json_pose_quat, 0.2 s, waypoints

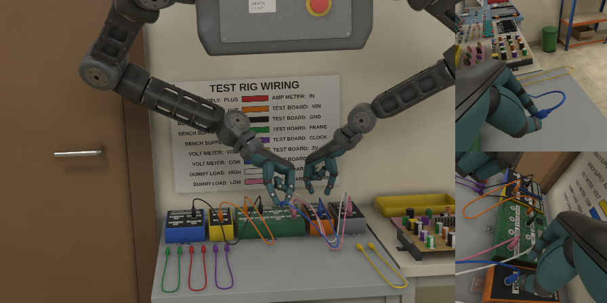R 309 -130 116, 1 3 -100, 35 93 3, 13, tips 15 27 124, 15 67 125, 7 43 71, -10 40 66. L 164 -14 139, -50 -1 -87, -1 100 0, 0, tips 15 -36 125, 16 -57 126, 7 -45 66, -10 -42 58. Base. Camera -1296 153 610, 97 -3 -23, -4 -100 -4
{"right": {"position": [0.309, -0.130, 0.116], "rotation": [0.001, 0.180, 0.984, 0.014], "gripper": 0.013, "thumb": [0.015, 0.027, 0.124], "index": [0.015, 0.067, 0.125], "middle": [0.007, 0.043, 0.071], "ring": [-0.010, 0.040, 0.066]}, "left": {"position": [0.164, -0.014, 0.139], "rotation": [0.260, 0.004, -0.966, 0.002], "gripper": 0.000, "thumb": [0.015, -0.036, 0.125], "index": [0.016, -0.057, 0.126], "middle": [0.007, -0.045, 0.066], "ring": [-0.010, -0.042, 0.058]}, "base": [0.000, 0.000, 0.000]}

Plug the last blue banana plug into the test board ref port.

{"right": {"position": [0.286, -0.126, 0.149], "rotation": [0.059, 0.162, 0.985, 0.010], "thumb": [0.015, 0.026, 0.124], "index": [0.015, 0.067, 0.126], "middle": [0.007, 0.043, 0.072]}, "left": {"position": [0.163, -0.014, 0.138], "thumb": [0.016, -0.045, 0.122], "index": [0.018, -0.047, 0.123]}}
